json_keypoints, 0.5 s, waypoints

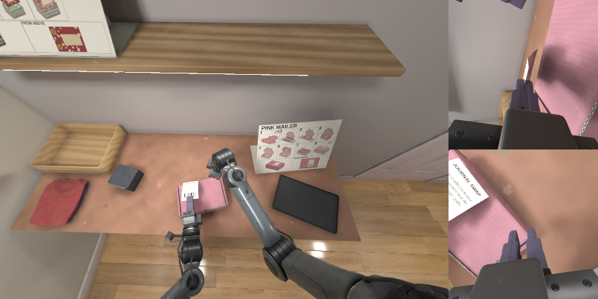R 512 -46 145, 18 18 -97, 84 -54 6, 14. L 415 89 141, 96 -9 -26, -25 4 -97, 0. Base. Camera 224 -18 877, 47 -13 -87, -27 -96 0
{"right": {"points": [489.8, -67.6, 260.6, 497.5, -37.1, 143.5, 526.1, -55.2, 145.6]}, "left": {"points": [299.7, 99.2, 171.6, 412.6, 89.3, 131.0, 417.8, 88.6, 150.6]}, "base": [0.0, 0.0, 0.000]}

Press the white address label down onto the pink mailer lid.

{"right": {"points": [482.5, -42.9, 256.8, 492.7, -13.1, 139.8, 519.7, -33.4, 141.8]}, "left": {"points": [282.8, 33.7, 154.0, 396.1, 31.1, 113.4, 401.4, 30.7, 133.1]}}
